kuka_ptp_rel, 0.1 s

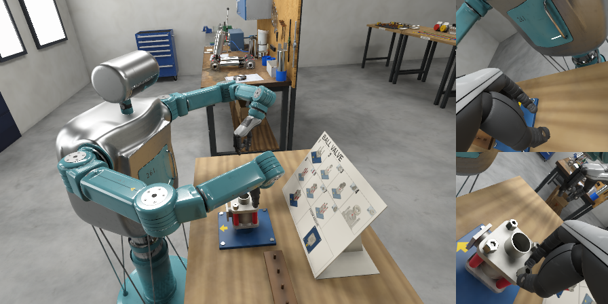R joints 97 20 -84 68 121 -80 -67, 518 -44 152, 0 0 -100, -39 92 0, 4, tips 15 33 124, 15 61 125, 7 45 63. L joints 100 54 -82 101 128 -87 -71, 414 206 188, 0 0 -100, 50 87 0, 15, tips 15 -26 124, 15 -68 126, 6 -44 74. Torso joints 288. Base. Camera 675 -712 740, -29 81 -51, 95 31 -5

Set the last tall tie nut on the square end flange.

R: PTP_REL {A1 -0.03, A2 0.21, A3 0.00, A4 0.27, A5 -0.12, A6 0.28, A7 0.47}
R: GRIP(0.0)
L: PTP_REL {A1 0.00, A2 -0.05, A3 -0.01, A4 -0.08, A5 -0.01, A6 -0.01, A7 -0.02}
L: GRIP(15.2)
